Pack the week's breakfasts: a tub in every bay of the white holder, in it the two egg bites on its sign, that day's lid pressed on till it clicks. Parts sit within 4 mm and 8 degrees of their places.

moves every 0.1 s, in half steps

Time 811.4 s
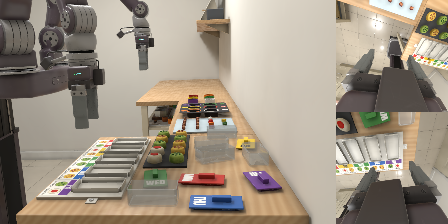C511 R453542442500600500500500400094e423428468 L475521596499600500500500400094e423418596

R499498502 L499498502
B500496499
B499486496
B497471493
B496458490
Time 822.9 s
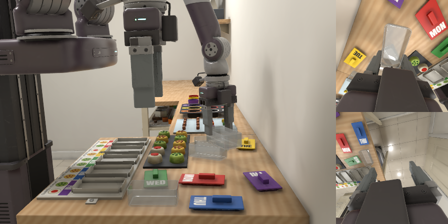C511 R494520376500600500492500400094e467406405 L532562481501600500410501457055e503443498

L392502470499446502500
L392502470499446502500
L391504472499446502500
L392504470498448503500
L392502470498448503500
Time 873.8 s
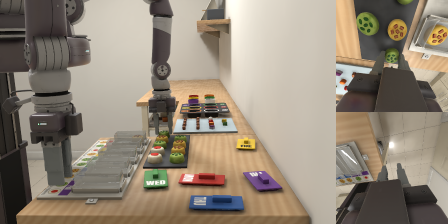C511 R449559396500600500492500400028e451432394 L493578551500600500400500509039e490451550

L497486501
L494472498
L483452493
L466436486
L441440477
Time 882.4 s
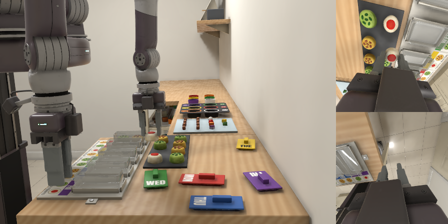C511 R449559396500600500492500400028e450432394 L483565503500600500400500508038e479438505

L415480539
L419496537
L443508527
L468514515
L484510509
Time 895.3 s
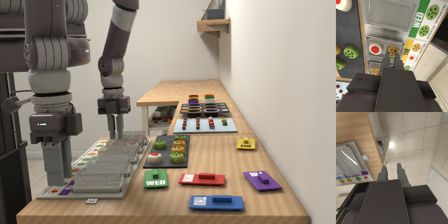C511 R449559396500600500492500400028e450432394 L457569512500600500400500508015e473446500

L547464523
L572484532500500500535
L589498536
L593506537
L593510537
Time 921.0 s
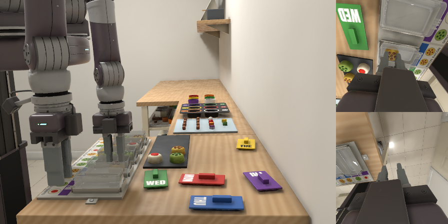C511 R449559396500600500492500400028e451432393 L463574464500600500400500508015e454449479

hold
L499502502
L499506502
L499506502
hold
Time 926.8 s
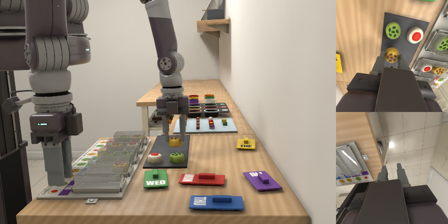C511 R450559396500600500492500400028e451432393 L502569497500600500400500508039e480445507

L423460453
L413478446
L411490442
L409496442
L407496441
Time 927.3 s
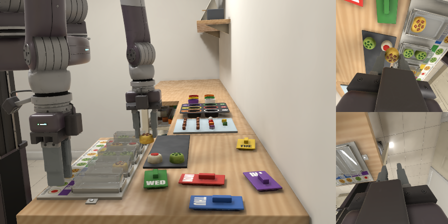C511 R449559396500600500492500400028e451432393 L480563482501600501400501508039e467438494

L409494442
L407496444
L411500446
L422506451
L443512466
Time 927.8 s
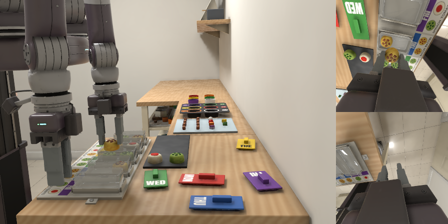C511 R449559396500600500492500400028e451432393 L458563467501600501400501508039e450438482

L467514480
L486510493
L496504499
hold
hold
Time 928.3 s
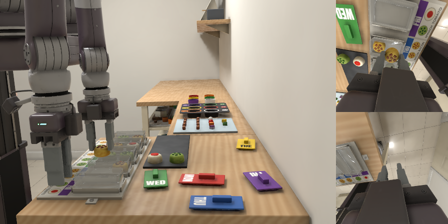C511 R449559396500600500492500400028e451432394 L454565464500600500400500508039e447440479

hold
L499508502500500500507
L499520502
L500532500
L499536502
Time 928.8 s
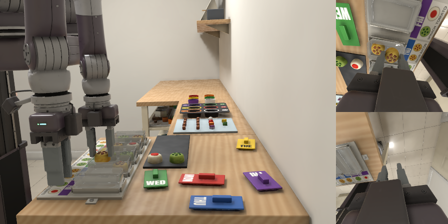C511 R449559396500600500492500400028e451432394 L454571464500600501400500508038e447444478

L498532503
L496522502
L496510502
L496502502498500499510
L498500503498500499505
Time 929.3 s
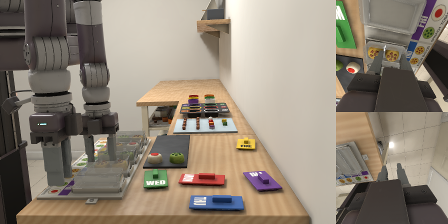C511 R449559396500600500492500400028e451432393 L454575464501600500400501508045e448449477

hold
L497498501500500500472
hold
L499498502
hold
L499500502
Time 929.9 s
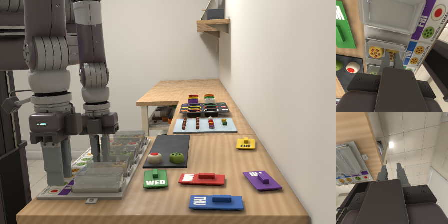C511 R449559396500600500492500400028e451432393 L454575464500600500400500508015e447449477

L499504502
L499506502
hold
L498502503
L492502504
L489502505
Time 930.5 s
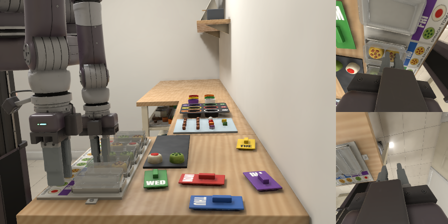C511 R449559396500600500492500400028e451432393 L453575464501600500400501508015e447449477

L488502504
L489502505
hold
hold
hold
hold
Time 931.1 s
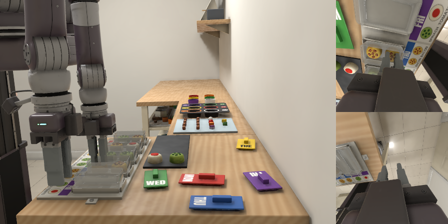C511 R449559396500600500492500400028e451432393 L452575464501600500400501508015e446449477

hold
L497488505
L499472504
L514454507
L536450515
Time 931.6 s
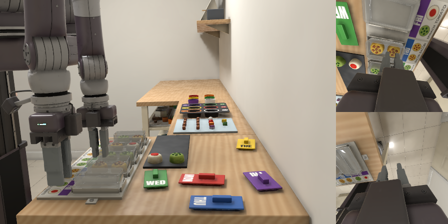C511 R449559396500600500492500400028e451432393 L454569465501600500400501508015e447444478

L567468526
L593490534502500501535
L608506537
L611510537
L608512537
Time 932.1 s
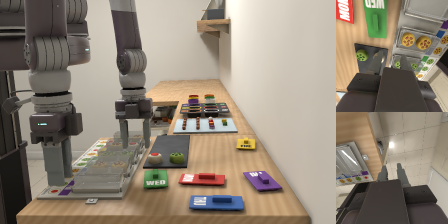C511 R450559396500600500492500400028e451432393 L479568474499600500400499508050e464443488

L607512539
L602512538
L594510535
L571508527
L546504517
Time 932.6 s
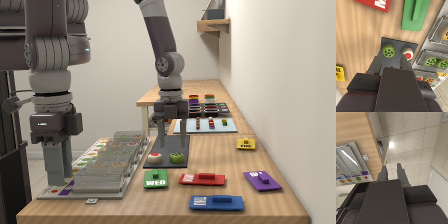C511 R450559396500600500492500400028e451432393 L502571482499600500400499508050e478449498

L520502509
L507500505
hold
L499498502
hold
hold
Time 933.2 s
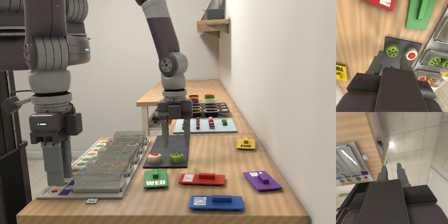C511 R449559396500600500492500400028e451432393 L504571483500600500400500508050e479450499

L497512501498500499497
L494526501498500499496
L496534502500500500500
L499532502
L499518502
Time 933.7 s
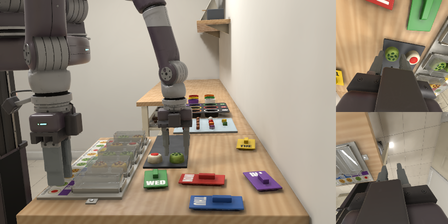C511 R449559396500600500492500400028e451432393 L504577482500600500400500508046e480456498

hold
hold
L499498502500500500497
L499500502500500500496
hold
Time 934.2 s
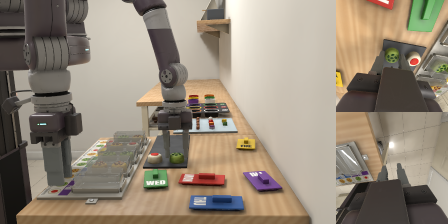C511 R449559396500600500492500400028e451432393 L504578482500600500400500508042e480457498

L499498502498500499497
hold
L498498503500500500497
hold
hold
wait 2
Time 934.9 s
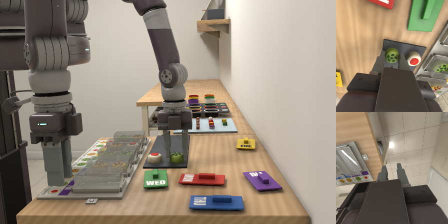C511 R449559396500600500492500400028e451432393 L504578483500600500400500508039e480457498

L497486501
L495470497
L481454485
L464444471
L445450453
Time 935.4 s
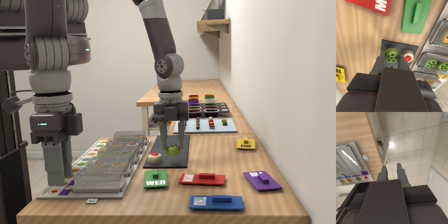C511 R449559396500600500492500400028e451432393 L500570479500600500400500508039e476449496

L432464439
L427480433
L425488432
L424492431
L424492431
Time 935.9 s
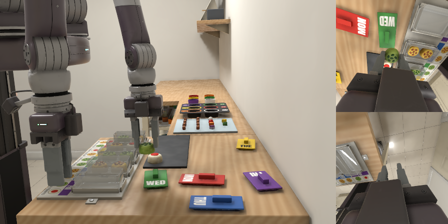C511 R449559396500600500492500400028e451432393 L482564461501600501400501508039e463443484

L422490430
L422492430
L427498433
L436502442
L455508460
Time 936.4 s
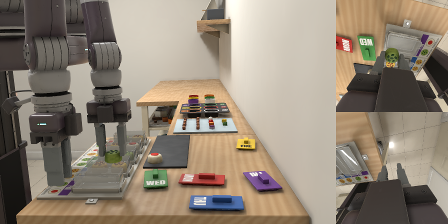C511 R449559396500600500492500400028e451432394 L464563443501600501400501508039e449445474

L474512478
L489510495
hold
L499500502
hold
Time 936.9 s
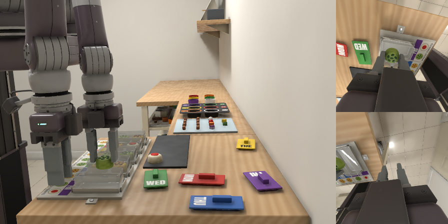C511 R449559396500600500492500400028e451432394 L461565440500600500400500508039e447447472

hold
hold
L499506502500500500496
L499518502
L499528502
L500532500
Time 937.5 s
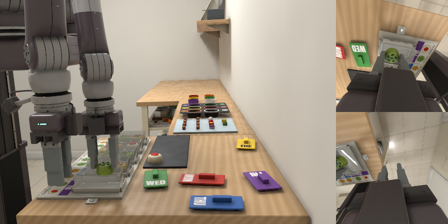C511 R449559396500600500492500400028e451432394 L461570440500600501400500508038e447451471

L499532502
L502528501
L501524503
L502518501
L501510503
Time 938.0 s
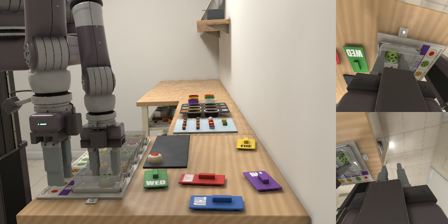C511 R449559396500600500492500400028e451432394 L461577439500600501400500508038e448458470

L499502502498500499510
L498498503500500500505
L499496502500500500500
L499494502
L499490502
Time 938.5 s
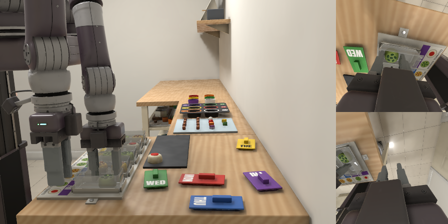C511 R449559396500600500492500400028e451432394 L461576439500600500400500508043e448458470

L498488503
L498488503
L499492502
hold
hold
hold
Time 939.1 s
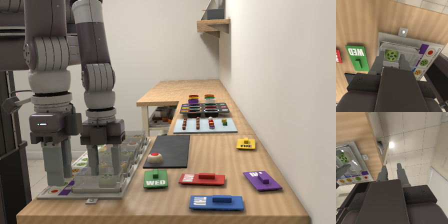C511 R449559396500600500492500400028e451432394 L461575439500600500400500508043e448456470

L498498503500500500472
hold
hold
hold
L499502502
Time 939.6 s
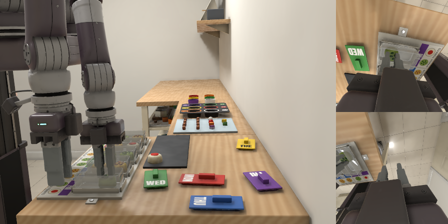C511 R449559396500600500492500400028e451432394 L461575439500600500400500508015e448456470

L499506502
L499506502
hold
L501504503
L506504502
L511504502
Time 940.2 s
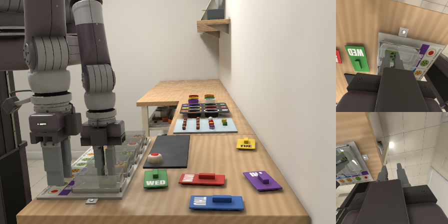C511 R449559396500600500492500400028e451432393 L462575439500600500400500508015e448457470

L512504501
L511504502
hold
hold
hold
hold
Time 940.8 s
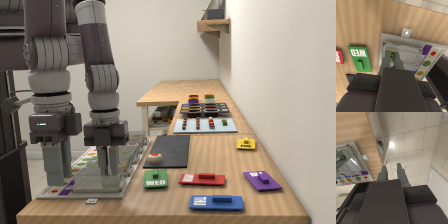C511 R449559396500600500492500400028e451432393 L464575439500600500400500508015e449457471

hold
L501488503
L502474504
L505462511
L509462526
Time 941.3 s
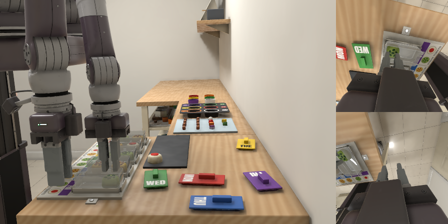C511 R449559396500600500492500400028e451432394 L465570441500600500400500508015e450453472

L526470551
L542484577500500500535
L552494594
L556498599
L555500600
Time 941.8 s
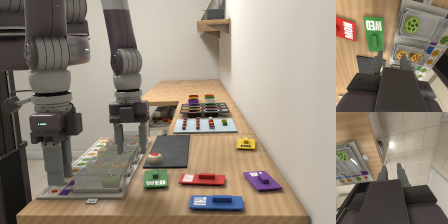C511 R449559396500600500492500400028e451432394 L476567462500600499400500508050e459445481

L555502600
L553504597
L547508588
L532514563
L518520537
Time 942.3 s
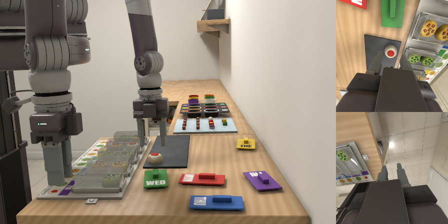C511 R449559396500600500492500400028e451432393 L487570483499600499400499508050e472444495

L508514517
L501504506
hold
hold
hold
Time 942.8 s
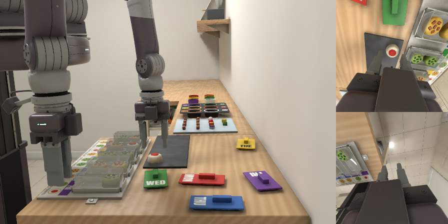C511 R449559396500600500492500400028e451432393 L488571484500600500400500508050e473446496

L498512503500500500497
L496528502500500500496
L496534502500500500497
L499530502
L499518502
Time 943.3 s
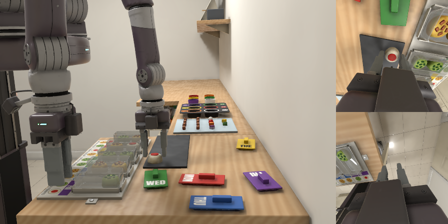C511 R449559396500600500492500400028e451432393 L488578484499600500400499508045e474452495

hold
hold
L496498502500500500497
L498498503500500500496
L499498502498500499497
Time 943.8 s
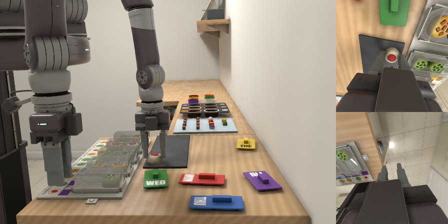C511 R449559396500600500492500400028e451432393 L488578484500600500400500508039e474453495

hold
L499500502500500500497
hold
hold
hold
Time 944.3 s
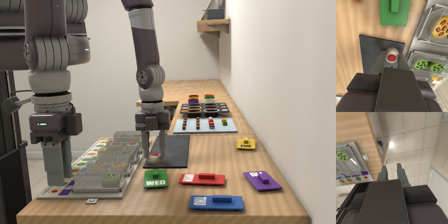C511 R449559396500600500492500400028e451432393 L488578484500600500400500508037e474453495

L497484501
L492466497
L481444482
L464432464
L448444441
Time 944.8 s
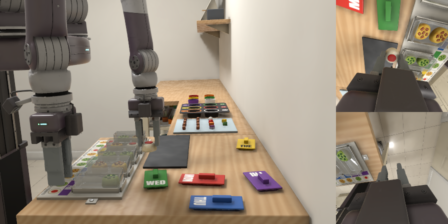C511 R449559396500600500492500400028e451432393 L483566478500600500400500508037e469443493

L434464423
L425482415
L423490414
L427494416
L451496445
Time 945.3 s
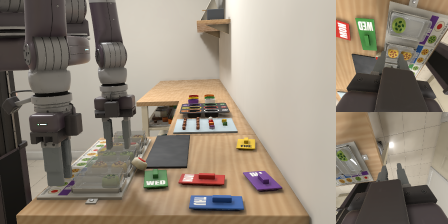C511 R449559396500600500492500400028e451432393 L465563456501600501400501509036e453440479

L479498478
hold
hold
L504500505498490503515
L508502510497478508500
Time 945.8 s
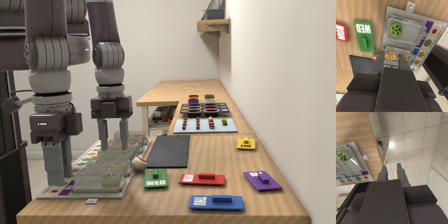C511 R449559396500600500492500400028e451432394 L465563455499600499400499503050e452441478

L518504517499460516500
L525508524500444522500
L531508529500432524500
L533508530504430527500
L531508529507428529500
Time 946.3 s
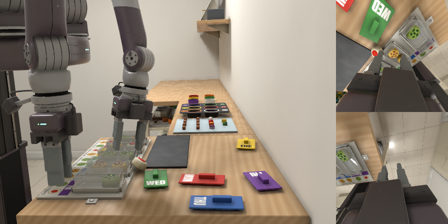C511 R449559396500600500492500400028e451432394 L472565461479598495416479450051e464445485

L530508527511430530500
L531508529514432529500
L533508530519432530500
L531508529520434531500
L529508529522436532500
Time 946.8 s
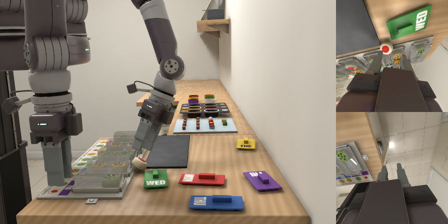C511 R449559396500600500492500400028e451432393 L481568468457590489470474408051e478453494

L522512525525440531500
L514516519526446530500
L500516510520460521500
L491514503514476512500
L490508500507490505500
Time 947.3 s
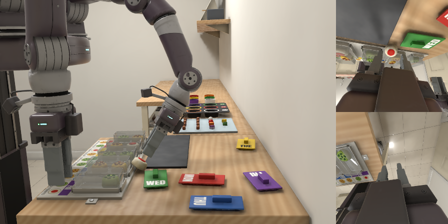C511 R449559396500600500492500400028e451432393 L482572471444582486510490401051e484464498

hold
hold
hold
hold
L491510503500500500497
L482520502500500500496
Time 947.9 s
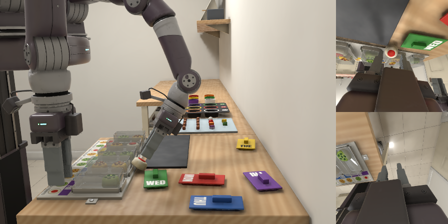C511 R449559396500600500492500400028e451432393 L481573471444582486510490401047e484465498

L478526500
L481524499
L487514501
hold
hold
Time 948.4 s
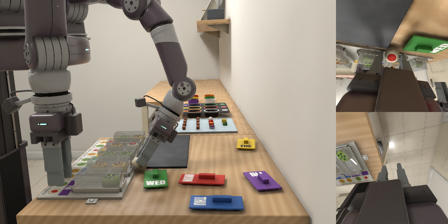C511 R449559396500600500492500400028e451432393 L478577471444582486510490401047e483469497

L499498502500498500497
L499498502500500500496
L499498502498500499497
hold
L499500502500500500497
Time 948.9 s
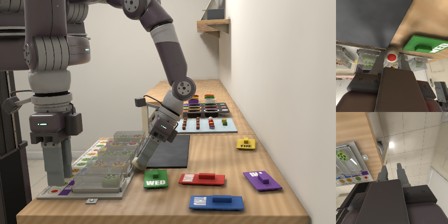C511 R449559396500600500492500400028e451432393 L478577471444582485511489401038e483469497

hold
L498500503500500500497
hold
hold
hold
L501486503498502499500
